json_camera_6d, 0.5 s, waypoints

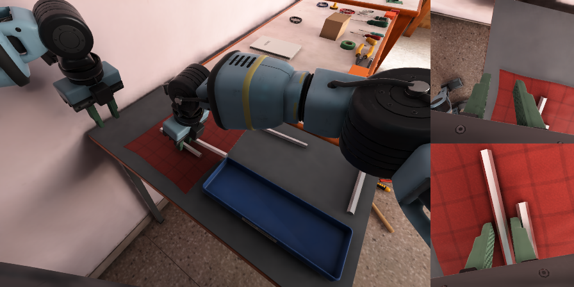R -90 -3 559, -21 50 84, 62 -59 51, 23. L -266 -64 488, -11 58 81, 62 -60 51, 31. Base. Head 8 50. Camera 442, 0 -64 -77
{"right": {"position": [-0.090, -0.003, 0.559], "rotation": [-0.754, -0.629, 0.188, 0.621, -0.591, 0.514], "gripper": 0.023}, "left": {"position": [-0.266, -0.064, 0.488], "rotation": [-0.780, -0.554, 0.291, 0.616, -0.600, 0.511], "gripper": 0.031}, "base": [0.000, 0.000, 0.000], "head": [0.143, 0.874]}

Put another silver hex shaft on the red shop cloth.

{"right": {"position": [-0.089, -0.015, 0.545], "rotation": [-0.755, -0.629, 0.186, 0.620, -0.591, 0.516], "gripper": 0.019}, "left": {"position": [-0.266, -0.064, 0.487], "rotation": [-0.784, -0.551, 0.286, 0.611, -0.603, 0.513], "gripper": 0.031}, "base": [0.000, 0.000, 0.000], "head": [0.142, 0.878]}
